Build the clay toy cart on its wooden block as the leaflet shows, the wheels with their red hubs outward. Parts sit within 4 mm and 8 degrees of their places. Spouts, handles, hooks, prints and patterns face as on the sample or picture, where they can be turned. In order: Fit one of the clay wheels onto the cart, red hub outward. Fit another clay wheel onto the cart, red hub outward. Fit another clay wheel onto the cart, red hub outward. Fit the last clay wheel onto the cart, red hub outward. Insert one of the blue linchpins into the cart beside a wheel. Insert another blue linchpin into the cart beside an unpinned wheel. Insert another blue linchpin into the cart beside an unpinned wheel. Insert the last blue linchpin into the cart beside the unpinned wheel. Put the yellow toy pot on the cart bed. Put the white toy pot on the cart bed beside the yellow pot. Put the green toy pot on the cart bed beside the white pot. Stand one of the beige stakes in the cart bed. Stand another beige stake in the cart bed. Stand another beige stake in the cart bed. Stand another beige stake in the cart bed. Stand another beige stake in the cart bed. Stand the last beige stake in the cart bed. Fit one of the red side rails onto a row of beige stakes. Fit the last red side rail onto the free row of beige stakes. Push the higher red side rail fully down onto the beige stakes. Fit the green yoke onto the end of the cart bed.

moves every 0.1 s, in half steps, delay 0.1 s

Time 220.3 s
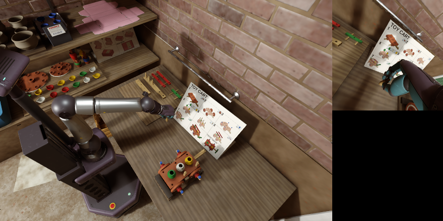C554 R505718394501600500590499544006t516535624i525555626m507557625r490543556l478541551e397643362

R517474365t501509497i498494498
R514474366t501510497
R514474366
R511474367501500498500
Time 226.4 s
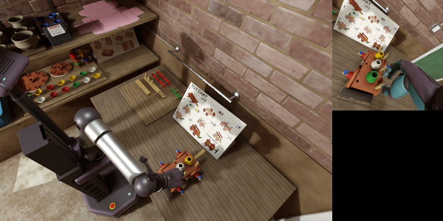C554 R510710311504600503589495545026t515527624i524567625m506567625r490541566l479539559e421648351

R491506628
R490514636
R490516636499498502500
R489516637499496502500
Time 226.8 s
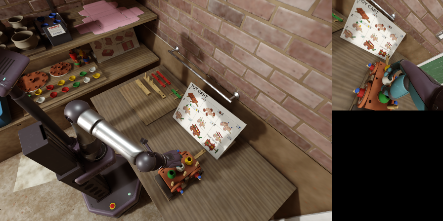C554 R509712334503600503589496546026t515527624i524567625m506567625r490541566l478539560e409645358

R490516636
R490518636500496500500
R490518636
R488516635500496500500
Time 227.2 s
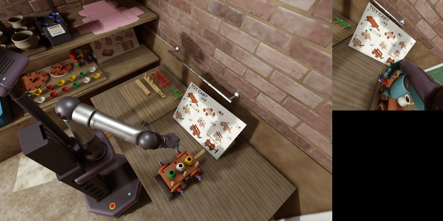C554 R508715358503600503588496548026t515527624i524567625m506567625r490541566l478539560e401643360

R485516636
R483516635500496500500
R482516634
R482516634500496500500
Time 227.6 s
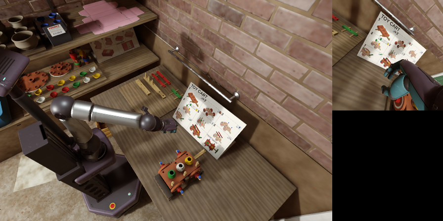C554 R505719385502600502587497550026t515527624i524567625m506567625r490541566l478539560e397643361

R480516633
R477518634498496499500
R473518633
R472518632499496502500
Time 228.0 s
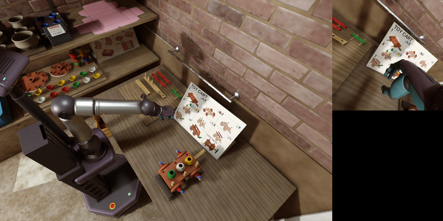C554 R501722408502600501585497552026t515527624i524567625m506567625r490541566l478539560e399643362

R470516631
R470516631
R467516632500498500500
R465516631500496500500
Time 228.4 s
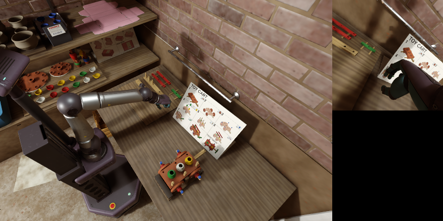C554 R497725429501600501585499553026t515527624i524567625m506567625r490541566l478539560e404644367

R464516630
R463516628500496500500
R460516629
R460516629
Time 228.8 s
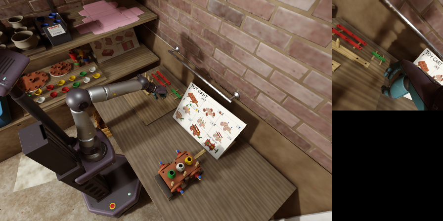C554 R490728452501600500583499555026t515527624i524567625m506567625r490541566l478539560e409646376

R460516629502498501500
R461516627502496501500
R463516628500496500500
R463516628500496500500
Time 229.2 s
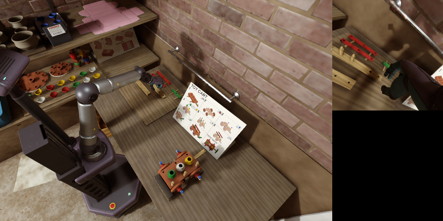C554 R483731478501600500582499557026t515527624i524567625m506567625r490541566l478539560e413650389

R463516628
R461516627500498500500
R462518619500496500500
R469532594
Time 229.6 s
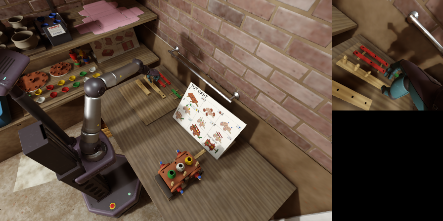C554 R476735501500600499581500558026t515527624i524567625m506567625r490541566l478539560e415659404

R482546560
R491554529
R499554508
R498550499
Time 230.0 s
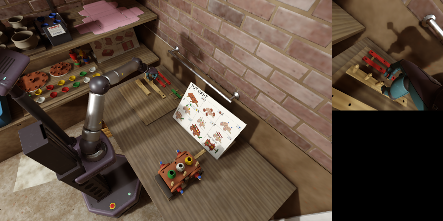C554 R475743507500600500581500559026t515527624i524567625m506567625r490541566l478539560e416664412

R499544497
R499528497
hold
hold
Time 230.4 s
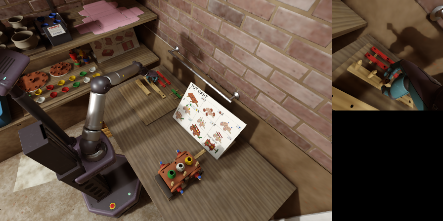C554 R475749507500600500581500559026t515527624i524567625m506567625r490541566l478539560e416665414

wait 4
R500498496
hold
hold
R502498496
hold
hold
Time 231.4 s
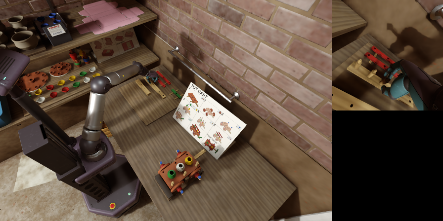C554 R475749506500600500581500559026t515527624i524567625m506567625r490541566l478539560e416665414

Rt500504500i500496500m500495500
hold
Ri500496500m500495500
Rt500503500i500496500m500495500
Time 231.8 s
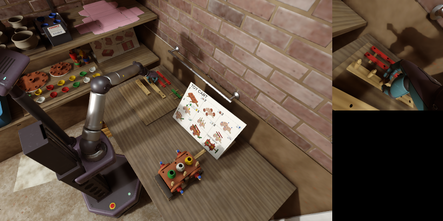C554 R475749506500600500581500559018t515530624i524564625m506563625r490541566l478539560e416665414

Rt500503500i500496500m500495500
Rt500503500i500496500m500495500
Rt500503500i500495500m500495500
Rt500503500i500495500m500495500
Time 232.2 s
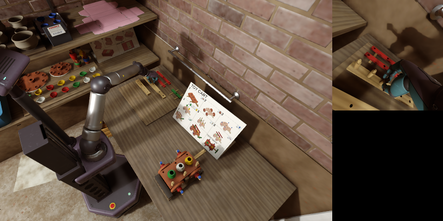C554 R475749506500600500581500559009t515533624i524558625m506556625r490541566l478539560e416665414

Rt500504500i500495500m500495500
Rt501500500i500499500m500499500
R499498497t501505499i499498499m500499499l501500499
Rt501509497i499496498m500497498r500500497l501501498
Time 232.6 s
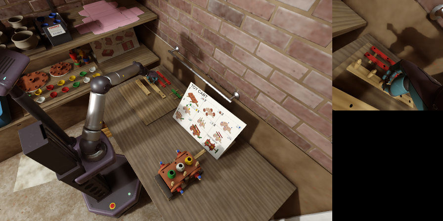C554 R475749506500600500581500559008t515533625i524557626m506555626r490541566l478539560e416665414

Rt501512496i499495498m500495497l501501497
Rr500500497
Rt501511497i499493498m500495498r500500497l501500498
Rt500510497r500500497l500500498
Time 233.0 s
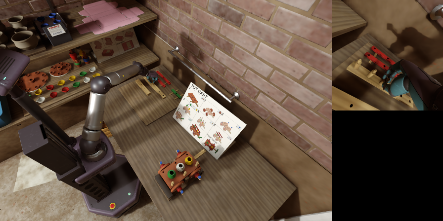C554 R475749506500600500581500559005t516536624i524557626m506554625r490541563l479540557e416665414

Rl500500498
Rr500500497l500500498
hold
Rr500501497l500501498
R499486497
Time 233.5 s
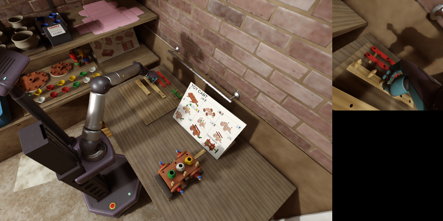C554 R475749506500600500581500559005t515535624i525557626m506554625r490540559l479540554e416665414

R499468497
R502446490r500501498l500501498
R508432477
R516436450
